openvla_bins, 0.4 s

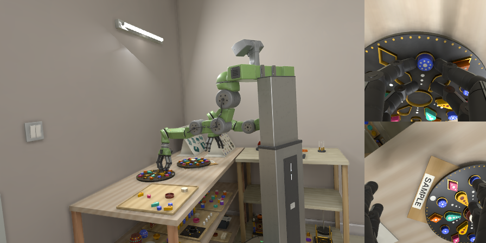R 252 212 1987, 7 99 7, -80 10 -60, 126, tips 18 -74 147, 18 74 147, -18 74 147, -18 -74 147. L -133 338 1815, -5 99 -11, 83 -2 -55, 22, tips 18 19 147, 18 -20 147, -18 -17 146, -18 16 146. Base. Camera 497, -7 -99 -7

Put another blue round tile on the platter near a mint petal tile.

128 128 128 128 128 128 255 128 128 128 128 128 128 128 128 128 128 128 128 127 115 123 128 128 128 64 128 132 127 128 126 127 128 125 128 128 131 128 128 128 128
